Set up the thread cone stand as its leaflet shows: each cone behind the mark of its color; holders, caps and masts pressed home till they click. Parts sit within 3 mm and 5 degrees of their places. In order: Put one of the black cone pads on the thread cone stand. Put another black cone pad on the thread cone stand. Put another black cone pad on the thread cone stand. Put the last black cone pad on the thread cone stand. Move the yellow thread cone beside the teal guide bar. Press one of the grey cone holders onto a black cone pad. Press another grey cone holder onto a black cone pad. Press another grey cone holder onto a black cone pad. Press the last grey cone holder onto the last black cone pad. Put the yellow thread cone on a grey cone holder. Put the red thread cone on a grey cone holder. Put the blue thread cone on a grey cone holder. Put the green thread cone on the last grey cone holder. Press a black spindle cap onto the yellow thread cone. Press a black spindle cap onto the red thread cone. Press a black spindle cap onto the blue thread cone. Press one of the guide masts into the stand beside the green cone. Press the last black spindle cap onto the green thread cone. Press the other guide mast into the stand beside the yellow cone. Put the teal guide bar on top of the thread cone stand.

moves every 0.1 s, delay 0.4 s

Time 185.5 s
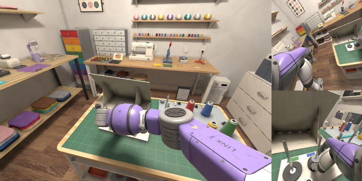C533 R474629365478592533583499556013t516527624i515566625m506545563r490543556e528564303 L380530286500600500519500402040t515491616i515416616m507457574r490460566e374529206

hold
hold
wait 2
R501498500
R501497500
hold
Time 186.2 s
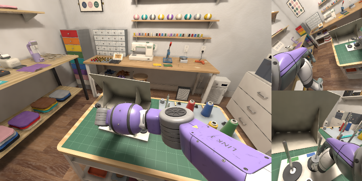C533 R474628365478592533583500556013t515527624i515567625m506545563r490543556e528564303 L380530286500600500519500402040t515491616i515416616m507457574r490460566e374529206

R500497500
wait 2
R501499500t500508498i501493498
R501500500t501500500i500499500
Rt500499500i500501500
Rt500499500i500502500
Rt500499500i500502500
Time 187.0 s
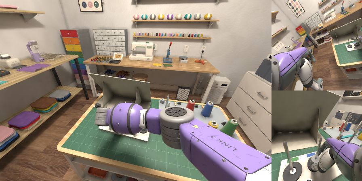C533 R474628365478592533583500556014t514527624i515566625m506545563r490543556e528564303 L380530286500600500519500402040t515491616i515416616m507457574r490460566e374529206

Rt500498500i500503500
Rt501493500i500506500m500499504r500499504
Ri500506500m500499506r500498506
Rm500500506r500498507
R500498500t500499500m500500506r500499505
R500487500m500500505r500500504
R500473500m500500504e506485507
R500461500m500500502e508478510
